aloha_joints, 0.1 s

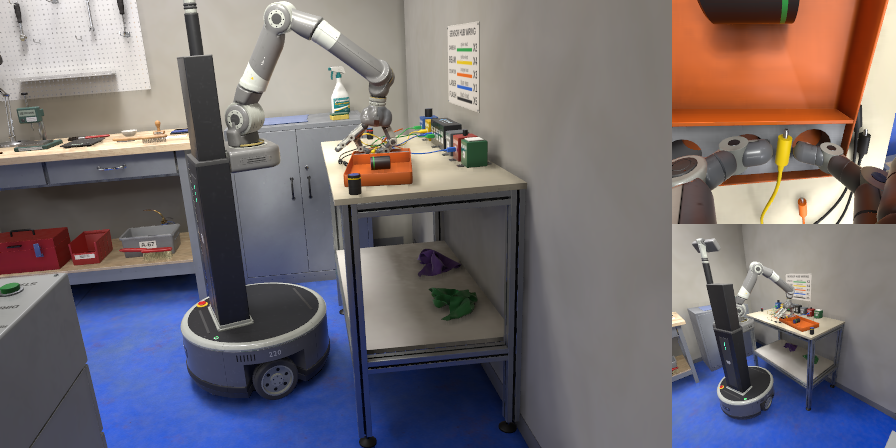R joints 47 24 13 105 -24 71 156, 449 -283 895, -11 11 -99, -87 46 15, 21, tips 0 -24 157, 30 125 156, 0 20 160, -30 123 159. Torso joints 661. Base. Camera -406 -2128 1274, 33 89 -30, 93 -37 -8
[0.828, 0.428, 0.228, 1.829, -0.418, 1.238, 2.720, 0.14, 0.000, -0.024, 0.157, 0.030, 0.125, 0.156, 0.000, 0.020, 0.160, -0.030, 0.123, 0.159, 0.661, 0.000, 0.000, 0.000]

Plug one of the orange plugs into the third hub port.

[0.828, 0.428, 0.228, 1.828, -0.419, 1.240, 2.719, 0.15, 0.000, -0.026, 0.159, 0.030, 0.125, 0.157, 0.000, 0.020, 0.160, -0.030, 0.126, 0.157, 0.661, 0.000, 0.000, 0.000]
